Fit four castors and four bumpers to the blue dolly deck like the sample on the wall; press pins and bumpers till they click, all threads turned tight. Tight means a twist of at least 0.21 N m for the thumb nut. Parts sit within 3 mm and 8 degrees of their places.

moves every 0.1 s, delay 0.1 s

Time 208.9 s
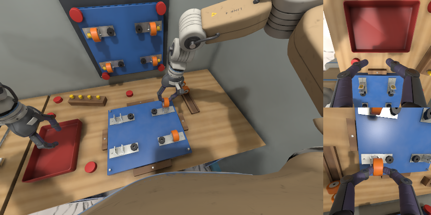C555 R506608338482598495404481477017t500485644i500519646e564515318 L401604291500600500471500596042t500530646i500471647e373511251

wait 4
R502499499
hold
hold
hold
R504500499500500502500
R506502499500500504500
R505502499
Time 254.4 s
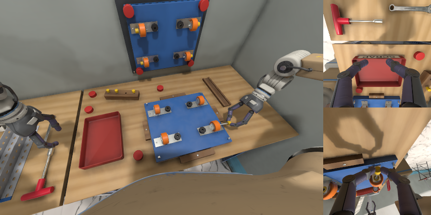C555 R581624316449579466523475406009t500489644i500514646e624539292 L401604291500600500471500596042t500530646i500471647e372511251

hold
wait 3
R497498499500498501500
R496498500500496501500
R495498500
R496498499
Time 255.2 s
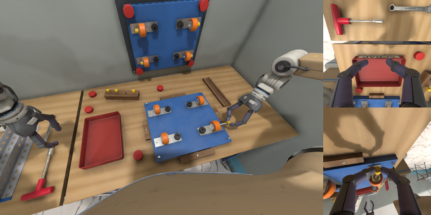C555 R580624316450579464527475407009t500489644i500514646e623539294 L401604291500600500471500596042t500530646i500471647e372511251

R496499498
R496499498
R495498498t500537475i500446446
R495498498
R497498498
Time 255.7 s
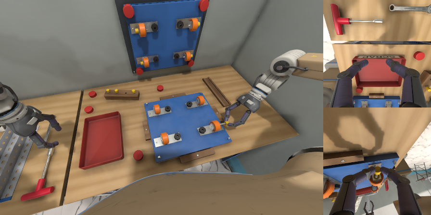C555 R578624316450579464527475407009t500488645i500514646e623539294 L401604291500600500471500596042t500530646i500471647e372511251

hold
hold
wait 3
R495499498
R491498496
R489498496
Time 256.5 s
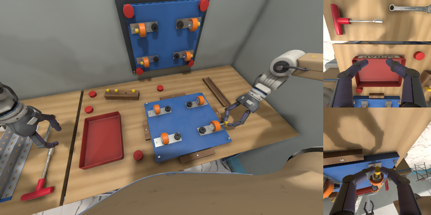C555 R578624316450579465527475407009t500488645i500514646e623539294 L401604291500600500471500596042t500530646i500471647e372511251

R488499496
R486498495
R486498495
R485498495
R484498495
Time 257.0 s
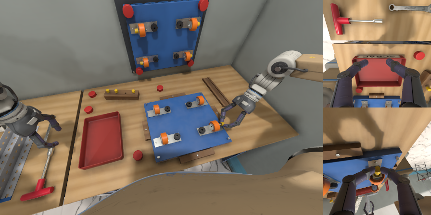C555 R572624314450579465526475407009t500488645i500514646e623539293 L401603291500600500471500596042t500530646i500471647e371511251

R485498495t500539470i500446451
R487499496
R489499496
R490498496t500538472
hold
